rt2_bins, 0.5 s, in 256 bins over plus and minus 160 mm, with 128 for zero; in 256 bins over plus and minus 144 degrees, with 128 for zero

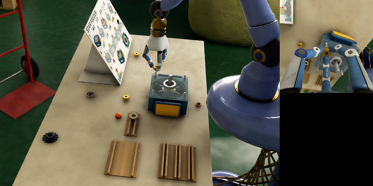R 468 -62 133, -2 -1 -100, -100 -1 2, 21, tips 0 -17 146, 15 8 145, -19 10 145. Base. Camera 167 1191 980, 22 -76 -61, -95 -31 4

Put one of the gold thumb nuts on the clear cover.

0 128 128 118 128 128 128 245 128 128 128 128 128 128 128 128 128 128 128 128
